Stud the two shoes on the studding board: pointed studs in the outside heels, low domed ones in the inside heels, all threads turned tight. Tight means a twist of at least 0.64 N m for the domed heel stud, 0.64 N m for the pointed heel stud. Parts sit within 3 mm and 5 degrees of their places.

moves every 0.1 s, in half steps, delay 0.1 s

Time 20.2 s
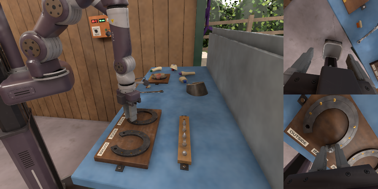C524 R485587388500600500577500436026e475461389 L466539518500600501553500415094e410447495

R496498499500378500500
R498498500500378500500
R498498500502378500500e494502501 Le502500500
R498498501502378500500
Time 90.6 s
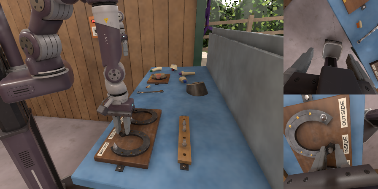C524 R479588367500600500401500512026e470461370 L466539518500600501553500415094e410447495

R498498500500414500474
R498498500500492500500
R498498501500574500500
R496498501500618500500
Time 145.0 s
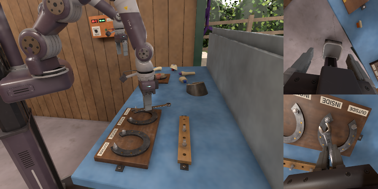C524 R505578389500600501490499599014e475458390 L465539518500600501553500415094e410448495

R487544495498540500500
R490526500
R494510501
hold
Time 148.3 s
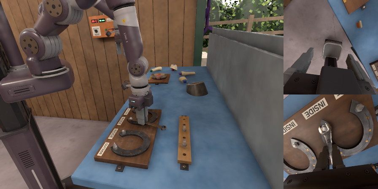C524 R498588381501600500553500585014e477463384 L466539518500600501553500415094e410447495

R521494497
R525478491
R520466484
R507462461
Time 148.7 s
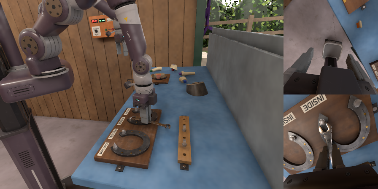C524 R502584380500600500550500587014e477462384 L466539518500600501553500415094e410448495

R497470434
R489482417
R485496416
R478516435498502501500
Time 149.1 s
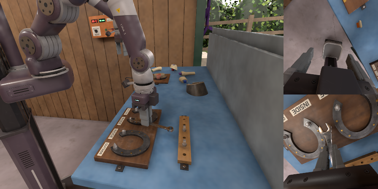C524 R501580366500600501550499587014e473460376 L465539518500600501553500415094e410448495

R475532459
R479532483
R486520497
R491508502500500498500
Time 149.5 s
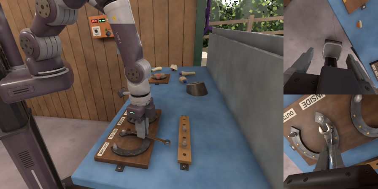C524 R497586359499600500550500586014e474464369 L466539518500600501553500415094e410448495

hold
hold
hold
R496498499500502500500
R492500498500506500500
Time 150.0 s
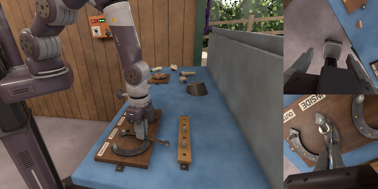C524 R497587359500600500550500586014e474465368 L466539518500600501553500415094e410448495

R488500499500506500500
R485500501
R485498503
R485498505
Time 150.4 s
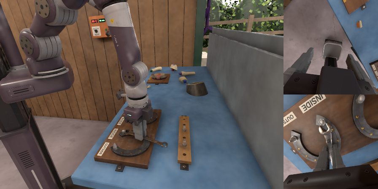C524 R496588358500600500553500585014e473465368 L466539518500600501553500415094e410448495

R480498506500500502500
R485496505
R487498503
R491498502
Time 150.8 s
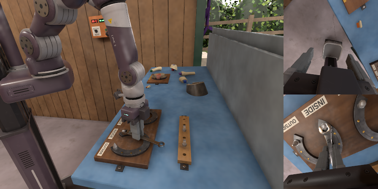C524 R492588359500600500554500584014e473464368 L465539518500600501553500415094e410448495

hold
hold
hold
hold
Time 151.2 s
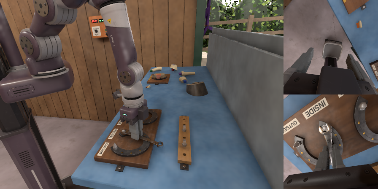C524 R492588359500600500554500584014e473464368 L466539518500600501553500415094e410448495

hold
R493498496500508500500
R492498492500518500500
R488498489500524500500
R488498489500526500500
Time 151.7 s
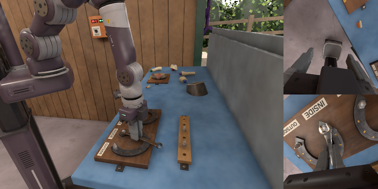C524 R492588359500600500558500581014e473464367 L466539518500600501553500415094e410448495

R486498489500526502500
R486498489500526502500
R484496488500528502500
R484496490498526500500
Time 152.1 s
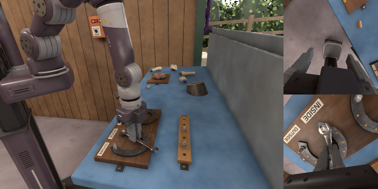C524 R490588357500600501573500569014e471464365 L466539518500600501553500415094e410448495

R487496493498518500500
R489498495500510502500
R491498496
hold
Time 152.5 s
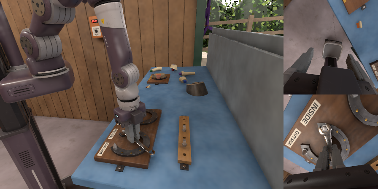C524 R489588356501600500578499562014e471463364 L466539518500600501553500415094e410447495

R492496498500502502500
R496496501500494502500
R501496504500488502500
R511496498500488500500
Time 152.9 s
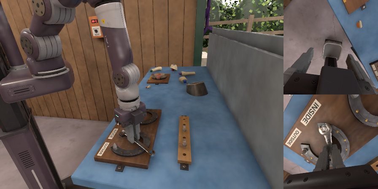C524 R489588356500600500577500564014e471463364 L466539518500600501553500415094e410447495

R519492488
R521478482
R515466479
R507464461498496500500
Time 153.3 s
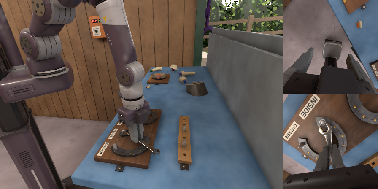C524 R493585354500600500574500567014e471463364 L466539518500600501553500415094e410448495

R500470440500496500500
R492482428500494500500
R491496426500492500500
R485516443498492500500
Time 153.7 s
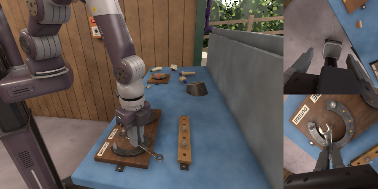C524 R493581341500600501571500570014e467461359 L465539518500600501553500415094e410448495

R480532464
R481530485498498500500
R486520499
R493508503
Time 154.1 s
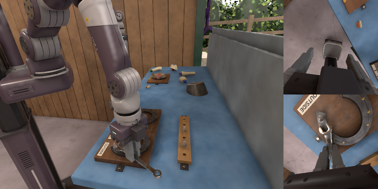C524 R490587334500600500569500572014e466466352 L466539518500600501553500415094e410448495

hold
hold
hold
R496498501500502500500
R491500502500506500500
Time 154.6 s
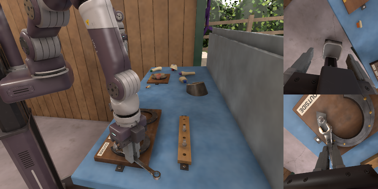C524 R490587335500600500569500572014e466467352 L466539518500600501553500415094e410448495

R487500501500508500500
R487498503
R486498505
R486498507
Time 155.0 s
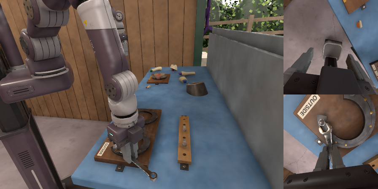C524 R488588335500600500572500569014e466466352 L466539518500600501553500415094e410448495

R488496507
R488496507
R488498506
R491498504
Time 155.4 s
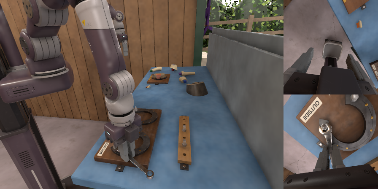C524 R485588336500600500572500570014e465466352 L465539518500600501553500415094e410448495

hold
hold
R495498497500510500500
R489498493500520500500
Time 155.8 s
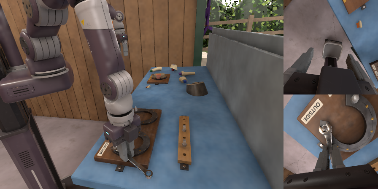C524 R485588336500600500574500568014e465465352 L466539518500600501553500415094e410448495

R487498493500524500500
R485498492500524500500
R485498492500526500500
R483498492500528500500
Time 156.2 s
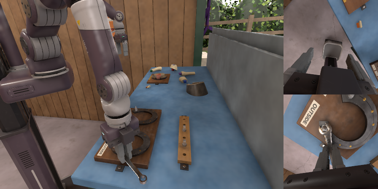C524 R483588335500600500582500557014e464465351 L466539518500600501553500415094e410448495

R483498492500528500500
R483498494498526501500
R487496495498518501500
hold
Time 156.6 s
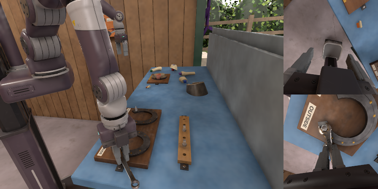C524 R482588334500600500590500543014e462465350 L466539518500600501553500415094e410448495

hold
R496498501500496500500
R501498502500488500500
R510496494500488502500
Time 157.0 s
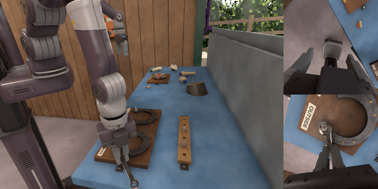C524 R482588334501600500590499545014e462465350 L466539518500600501553500415094e410448495

R516492485
R515478481
R509464490500496500500
R509452514500474498500
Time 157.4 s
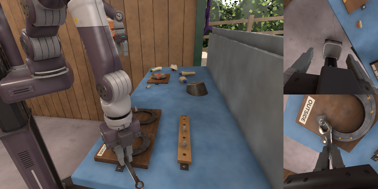C524 R485585331500600500588500548014e463465350 L466539518500600501553500415094e410448495

R514452546500450498500
R517468578500432500500
R518486599500420500500
R518496609502414500500
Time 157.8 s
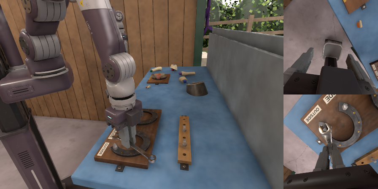C524 R488578342500600499563501577014e463458357 L465539518500600501553500415094e410448495

R517498611502414500500
R518498609502414499500
R515498610502414499500
R515498610502414499500
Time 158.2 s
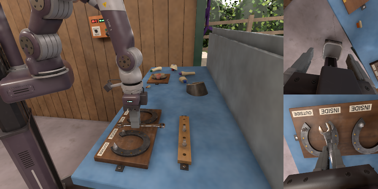C524 R493578365500600499506501600014e468456372 L466539518500600501553500415094e410448495

R515498610502414500500
R517498611502414500500
R517498611502414500500
R517498611502412499500
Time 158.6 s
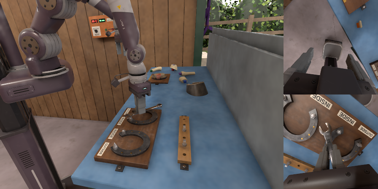C524 R497578391499600499440500580014e472455393 L466539518500600501553500415094e410448495

R517498611502412499500
R517498611502414500500
R519500611502414500500
R519498611504414501500
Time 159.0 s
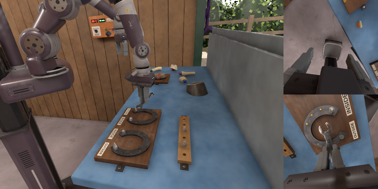C524 R501578411500600499407500537014e472457404 L465539518500600501553500415094e410448495

R519498611504414501500
R519498611502414499500
R519498611502414499500
R517500611502412500500
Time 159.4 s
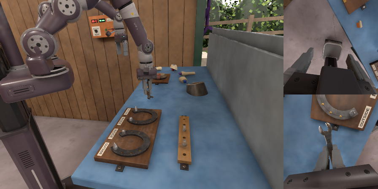C524 R505578434500600499403500475014e471461419 L466539518500600501553500415094e410448495

R519500611504412501500
R520502609504414499500
R520510609502414499500
R518528605502414500500
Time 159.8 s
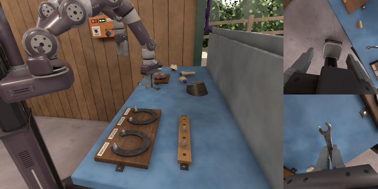C524 R510579460500600499442499418014e470471434 L465539518500600501553500415094e410447495

R517544594502416500500
R512556571504428499500
R508558545504444499500
R504546519502468499500
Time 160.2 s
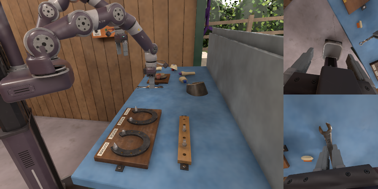C524 R513589475499600499491499400014e471487443 L465539519500600500553500415094e410447495

R501530506
R498518500
R499512498
R499506498
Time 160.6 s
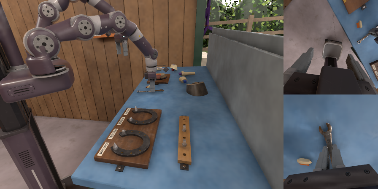C524 R513594476500600500496500400014e472491444 L465539518500600501553500415094e410447495

R498504500
hold
hold
hold
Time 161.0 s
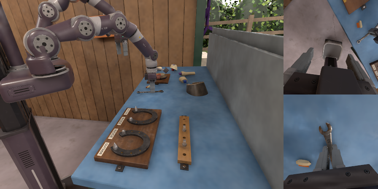C524 R513595476500600500496500400014e472492444 L465539519500600500553500415094e410447495

R499498498500500500519
hold
hold
hold
R498490500
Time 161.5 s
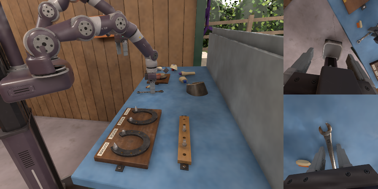C524 R513595476500600500496500400033e472492444 L465539519500600500553500415094e410447495

R498476500
R498454500
R499434498
R499416498
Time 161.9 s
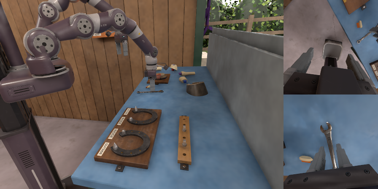C524 R514587476500600500496500400033e471485443 L465539519500600500553500415094e410447495

R495408497
R488406491500500500515
R475410482
R469426474
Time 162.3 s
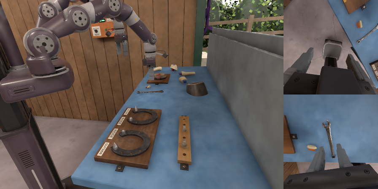C524 R512571475501600500496500400047e468474440 L465539519500600500553500415094e410447495

R467450474
R476474480
R488490491
hold
